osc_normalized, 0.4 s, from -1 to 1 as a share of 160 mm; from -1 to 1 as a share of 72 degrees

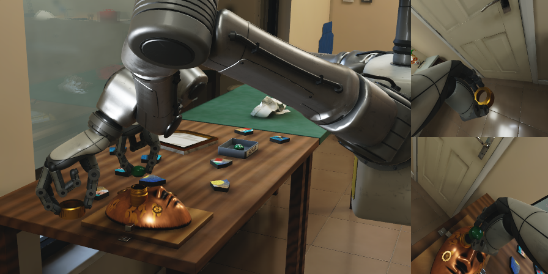R 614 32 950, 0 -1 -100, 98 19 0, 28, tips 15 28 134, 26 72 135, 7 71 135, -11 47 60. L 615 305 969, 0 0 -100, -77 -64 0, 40, tips 14 -22 134, 26 -78 135, 7 -78 135, -11 -46 60. Base. Camera 46 1139 1389, 33 -90 -28, -94 -35 2

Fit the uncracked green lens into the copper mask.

[0.001, 0.005, -0.033, 0.000, 0.002, 0.000, 0.75, 0.000, 0.000, 0.000, 0.000, 0.000, 0.000, 0.000, 0.000, 0.000, 0.000, 0.000, 0.000, 0.000, -0.002, 0.001, 0.000, 0.000, 0.000, 0.52, 0.000, 0.000, 0.000, 0.000, 0.000, 0.000, 0.000, 0.000, 0.000, 0.000, 0.000, 0.000, 0.000, 0.000, 0.000]
